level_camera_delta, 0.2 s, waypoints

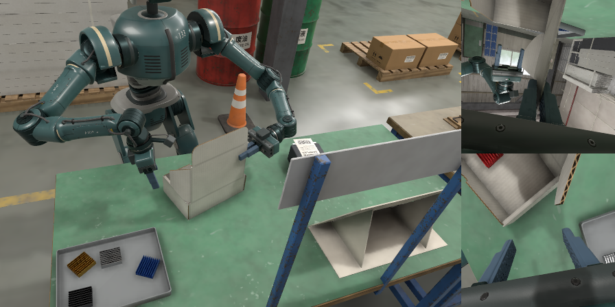R -170 750 749, 22 97 5, 22 0 -97, 69. L 94 716 833, -78 17 -60, 61 -3 -80, 7. Base. Camera 1679, 6 65 76, 100 -9 0

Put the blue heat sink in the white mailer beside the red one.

R485503454499511501500 L501503500501500500494 B500500500
